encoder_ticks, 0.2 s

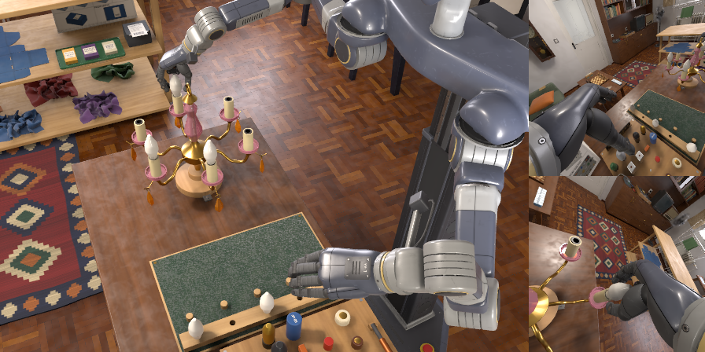R joints 90 94 -97 91 66 -57 47, 457 -544 238, -2 -2 -100, 80 -60 -1, 38, tips 15 20 124, 24 74 125, 7 74 125, -10 40 66, -22 39 59. L joints 50 71 -19 79 84 -111 -7, 486 309 432, -7 -41 -91, -85 50 -16, 96, tips 15 12 123, 21 -106 124, 4 -106 125, -13 -107 122, -28 -104 102. Torso joints 647. Base. Camera 831 738 1217, -32 -62 -72, -89 45 0
3067,3117,948,3085,2804,1402,2583,38,15,20,124,24,74,125,7,74,125,-10,40,66,-22,39,59,2619,2851,1832,2949,3005,783,1974,96,15,12,123,21,-106,124,4,-106,125,-13,-107,122,-28,-104,102,647,0,0,2048

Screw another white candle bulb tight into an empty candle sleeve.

3100,3092,974,3031,2980,1475,2221,38,15,20,124,24,73,125,7,74,125,-10,40,66,-21,39,59,2618,2851,1832,2948,3005,783,1974,96,15,12,123,21,-106,124,4,-106,125,-13,-107,122,-28,-104,102,647,0,0,2048
